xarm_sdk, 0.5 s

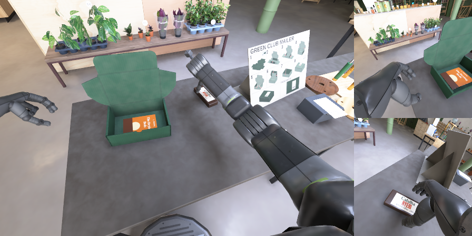R 684 -271 73, 20 5 -98, 31 -95 1, 82, tips 15 -1 124, 21 95 126, 4 96 125, -12 96 121, -28 97 106. L 502 344 190, 1 -51 -86, -100 -3 1, 46, tips 15 -16 124, 24 -77 125, 7 -77 125, -10 -41 67, -22 -39 59. Base. Head -10 48. Camera 91 -12 596, 63 -12 -77, -17 -98 1
right.set_servo_cartesian([684.2, -270.8, 73.3, 179.2, -11.9, 18.0])
right.set_gripper_position(725)
right.move_thumb(14.8, -1.3, 124.5)
right.move_index(20.8, 95.4, 125.5)
right.move_middle(4.4, 95.8, 125.4)
right.move_ring(-12.2, 96.0, 121.3)
right.move_little(-28.0, 97.1, 106.1)
left.set_servo_cartesian([502.2, 344.2, 189.6, 179.6, -30.7, -87.9])
left.set_gripper_position(406)
left.move_thumb(14.9, -16.3, 124.2)
left.move_index(23.6, -77.2, 125.2)
left.move_middle(6.5, -77.0, 125.2)
left.move_ring(-10.3, -40.7, 66.6)
left.move_little(-21.5, -39.0, 59.1)
base.move(0.0, 0.0, 0.0)
head.move(-10.0, 48.0)

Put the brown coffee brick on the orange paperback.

right.set_servo_cartesian([683.7, -270.9, 19.3, 179.2, -11.8, 18.0])
right.set_gripper_position(730)
right.move_thumb(14.8, -1.0, 124.9)
right.move_index(21.6, 95.4, 125.5)
right.move_ring(-12.3, 95.4, 121.3)
right.move_little(-27.9, 97.0, 106.2)
left.set_servo_cartesian([502.2, 344.1, 189.7, 179.7, -30.6, -87.9])
left.set_gripper_position(408)
left.move_thumb(15.0, -16.7, 124.2)
left.move_ring(-10.3, -40.8, 66.3)
left.move_little(-21.6, -39.1, 58.4)
